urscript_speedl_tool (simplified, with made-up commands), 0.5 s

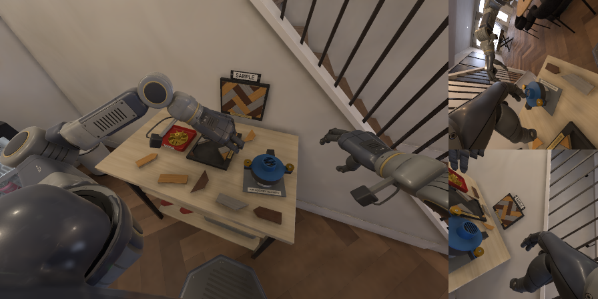R 319 331 288, 13 86 48, -29 -43 85, 70, tips 15 4 125, 24 90 126, 6 90 126, -10 40 66, -22 39 59. L 2 332 333, 26 87 42, -87 3 49, 69, tips 15 -4 124, 24 -89 125, 6 -89 125, -10 -40 66, -21 -39 60. Base. Head 20 47. Camera 558, 0 73 68, 100 0 0

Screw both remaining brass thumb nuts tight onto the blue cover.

halt
